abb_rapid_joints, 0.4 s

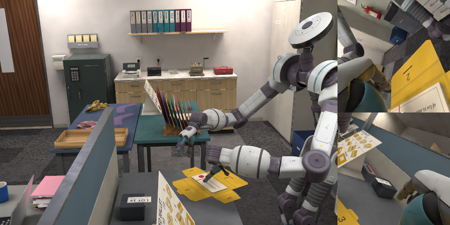R joints 47 30 -37 100 46 -44 -4, 773 -34 952, 33 28 -90, 68 59 44, 85, tips 21 -13 152, 22 129 153, 8 54 93. L joints 55 37 -48 87 104 -82 -121, 635 95 875, 23 -49 -84, 80 59 -12, 83, tips 22 14 152, 21 -124 154, 9 -54 93. Torso joints 531. Base. Camera 1187 1667 1714, -19 -94 -28, -98 20 -3
T_ROB_R: MoveAbsJ [46.9,29.6,-36.5,99.7,46.0,-44.4,-3.5], vmax, fine, tool0;
T_ROB_R: g_MoveTo 84.9;
T_ROB_R: Set_thumb [21.4,-13.4,151.7];
T_ROB_R: Set_index [21.8,129.4,152.5];
T_ROB_R: Set_middle [8.0,54.3,92.6];
T_ROB_L: MoveAbsJ [54.8,37.4,-47.5,87.5,104.2,-82.3,-121.3], vmax, fine, tool0;
T_ROB_L: g_MoveTo 82.5;
T_ROB_L: Set_thumb [21.6,13.6,151.8];
T_ROB_L: Set_index [21.5,-124.4,154.3];
T_ROB_L: Set_middle [8.7,-54.3,92.8];
Set_torso [531.1];
Set_base [0.0,0.0,0.0];

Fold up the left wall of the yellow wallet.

T_ROB_R: MoveAbsJ [46.8,29.5,-36.6,99.7,45.9,-44.4,-3.5], vmax, fine, tool0;
T_ROB_R: g_MoveTo 85.5;
T_ROB_R: Set_thumb [21.4,-13.5,151.7];
T_ROB_R: Set_index [22.5,129.7,152.5];
T_ROB_R: Set_middle [8.0,54.3,92.5];
T_ROB_L: MoveAbsJ [49.9,42.6,-43.9,94.0,105.5,-72.2,-107.8], vmax, fine, tool0;
T_ROB_L: g_MoveTo 83.0;
T_ROB_L: Set_thumb [21.5,13.9,151.8];
T_ROB_L: Set_index [21.4,-129.4,152.4];
T_ROB_L: Set_middle [8.7,-54.6,92.3];
Set_base [0.0,0.2,0.0];
